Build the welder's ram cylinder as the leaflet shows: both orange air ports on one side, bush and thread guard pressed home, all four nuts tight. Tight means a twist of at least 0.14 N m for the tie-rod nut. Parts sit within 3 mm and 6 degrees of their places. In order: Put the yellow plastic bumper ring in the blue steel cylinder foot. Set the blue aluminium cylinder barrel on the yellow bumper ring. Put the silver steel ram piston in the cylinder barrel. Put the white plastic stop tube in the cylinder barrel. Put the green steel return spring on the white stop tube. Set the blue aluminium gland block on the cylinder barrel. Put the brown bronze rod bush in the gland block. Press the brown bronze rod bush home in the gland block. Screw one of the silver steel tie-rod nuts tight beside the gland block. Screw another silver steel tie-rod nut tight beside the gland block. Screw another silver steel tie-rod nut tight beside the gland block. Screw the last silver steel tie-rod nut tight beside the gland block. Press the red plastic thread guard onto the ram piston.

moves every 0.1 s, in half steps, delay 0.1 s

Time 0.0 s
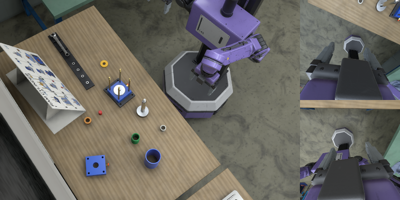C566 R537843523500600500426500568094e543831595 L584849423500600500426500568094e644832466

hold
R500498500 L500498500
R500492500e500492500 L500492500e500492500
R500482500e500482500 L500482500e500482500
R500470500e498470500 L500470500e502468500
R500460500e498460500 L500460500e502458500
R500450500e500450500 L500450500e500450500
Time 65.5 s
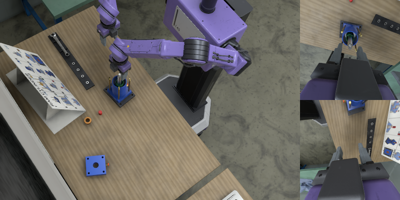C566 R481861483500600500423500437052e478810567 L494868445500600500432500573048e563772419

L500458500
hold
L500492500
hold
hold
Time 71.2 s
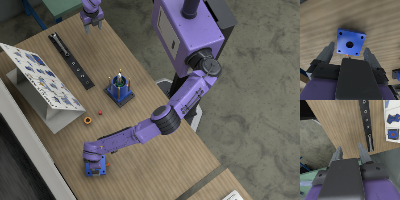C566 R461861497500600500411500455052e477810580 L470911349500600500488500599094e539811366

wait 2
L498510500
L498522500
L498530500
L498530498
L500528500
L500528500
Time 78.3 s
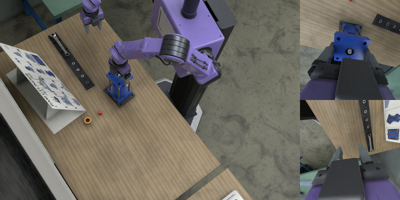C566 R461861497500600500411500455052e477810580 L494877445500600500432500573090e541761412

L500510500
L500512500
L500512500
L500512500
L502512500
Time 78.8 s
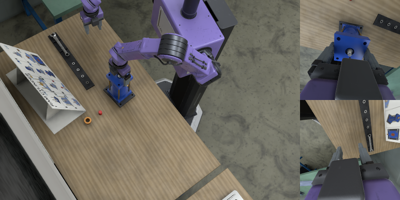C566 R461861497500600500411500455052e477810580 L494880445499600500432500573090e539762413

L500494500
hold
L500486500
hold
hold
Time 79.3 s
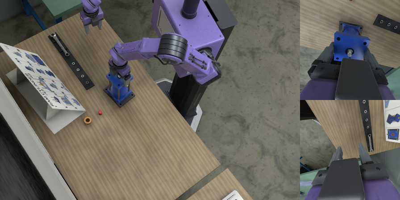C566 R461861497500600500411500455052e477810580 L494880445500600500432500573090e539762413

hold
L502480500
L502462500
L502448500
L502442500
L502444500
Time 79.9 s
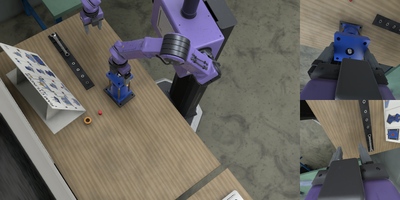C566 R461861497500600500411500455052e477810580 L494875445500600500432500573090e544759412

L500448500
L500464500
hold
hold
hold
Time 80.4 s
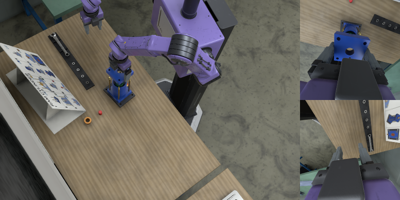C566 R461861497500600500411500455052e477810580 L494867445500600500432500573090e548757410

L500496500
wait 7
L502508500500498500500
L502520500
L502534500500498498500e476514501
L500540502
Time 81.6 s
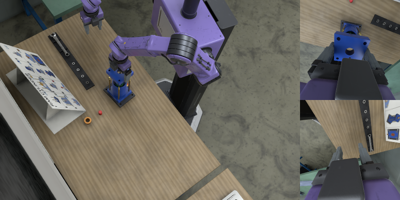C566 R461861497500600500411500455052e477810580 L494870445500600500431500573090e546758411

L500540500
L500538500
L502524500
hold
hold
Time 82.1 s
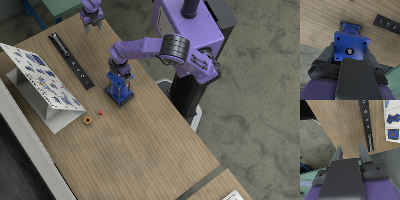C566 R461861497500600500411500455052e477810580 L494877445500600500431500572090e541761412

L502498500
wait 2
L502500500
L502504500
L502508500
L500510500
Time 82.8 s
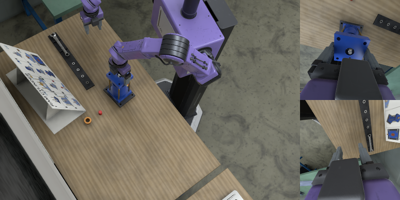C566 R461861497500600500411500455052e477810580 L494878445500600500431500572090e540761413

L500512500
L500512500
L500512500
L502512500
L502512500
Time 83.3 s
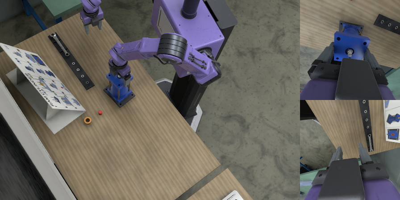C566 R461861497500600500411500455052e477810580 L494881445500600500431500573090e539762414

L502512500
L500512500
L500510502
L500510502
L502512500
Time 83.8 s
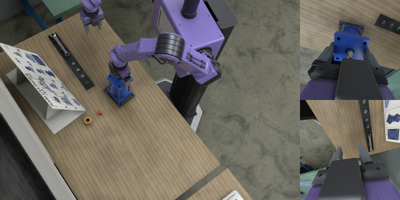C566 R461861497500600500411500455052e477810580 L494884445501600500431500572090e537764415

L502512500
L502512500
L502512500
L502512500
L502508500
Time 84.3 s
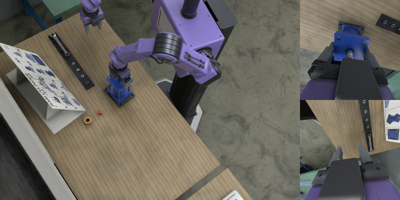C566 R461861497500600500411500455052e477810580 L494887445500600500431500573090e535765416

hold
L502500500
hold
hold
L502502500500500500510
hold
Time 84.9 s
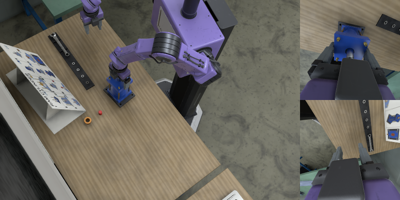C566 R461861497500600500411500455052e477810580 L494888445500600500431500572090e535765417

hold
L500500500
hold
hold
L500476500
L500450500e529480476
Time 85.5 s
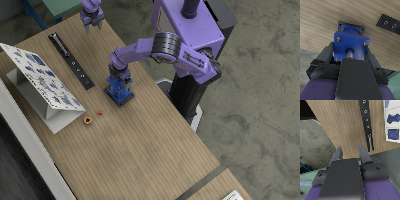C566 R461861497500600500411500455052e477810580 L494888445500600500431500572094e535765416

L500416500
L500398500
L494398494500502500500
L487416485500506498495
L474454468500524498500
